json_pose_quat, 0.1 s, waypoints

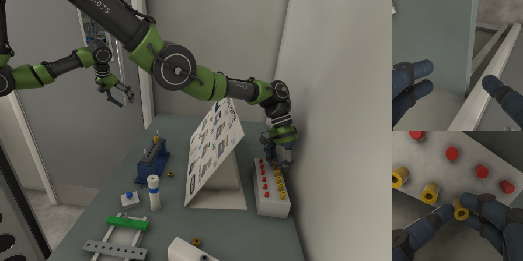R 662 -432 83, 6 2 -100, 16 99 3, 5, tips 0 -11 145, 12 10 147, -12 11 147. L 386 198 166, 50 -19 -85, -56 67 -48, 50, tips 0 34 146, 12 -33 147, -12 -33 147. Base. Camera 74 -750 533, 53 70 -47, 80 -60 2
{"right": {"position": [0.662, -0.432, 0.083], "rotation": [0.029, 0.081, 0.996, 0.014], "gripper": 0.005, "thumb": [0.000, -0.011, 0.145], "index": [0.012, 0.010, 0.147], "middle": [-0.012, 0.011, 0.147]}, "left": {"position": [0.386, 0.198, 0.166], "rotation": [0.204, -0.358, 0.892, -0.187], "gripper": 0.050, "thumb": [0.000, 0.034, 0.146], "index": [0.012, -0.033, 0.147], "middle": [-0.012, -0.033, 0.147]}, "base": [0.000, 0.000, 0.000]}

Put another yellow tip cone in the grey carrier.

{"right": {"position": [0.661, -0.431, 0.125], "gripper": 0.000, "thumb": [0.000, -0.007, 0.144], "index": [0.012, 0.008, 0.146], "middle": [-0.012, 0.008, 0.146]}, "left": {"position": [0.386, 0.198, 0.167], "thumb": [0.000, 0.035, 0.146]}}
